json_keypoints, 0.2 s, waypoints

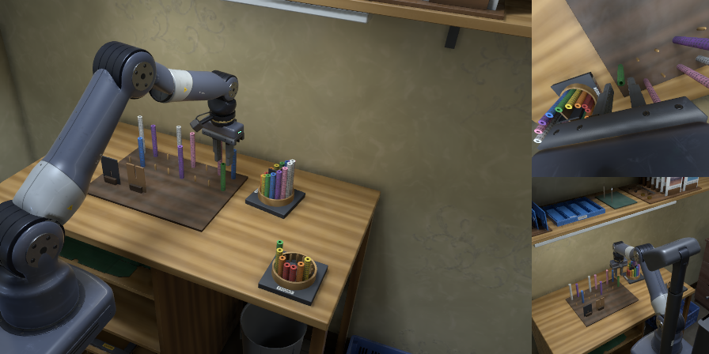R 648 -114 116, 3 -1 -100, 19 98 0, 28. Base. Camera -399 -630 831, 78 29 -55, 38 -93 5
{"arm": {"points": [644.3, -112.6, 236.0, 643.8, -137.4, 116.1, 652.8, -89.8, 116.0]}, "base": [0.0, 0.0, 0.000]}

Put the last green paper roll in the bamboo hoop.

{"arm": {"points": [644.4, -112.5, 223.6, 643.8, -137.3, 103.8, 652.8, -89.6, 103.7]}, "base": [0.0, 0.2, 0.000]}
